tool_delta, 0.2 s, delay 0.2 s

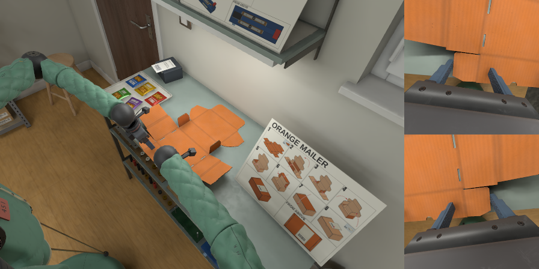R -81 924 555, 18 95 24, 74 4 -68, 82. L -248 924 738, 26 95 16, 61 -4 -80, 81. Base. Camera 948, 0 77 64, 100 0 0

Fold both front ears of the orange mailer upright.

R513484483497505514498 L513517483503505486498 B500500500
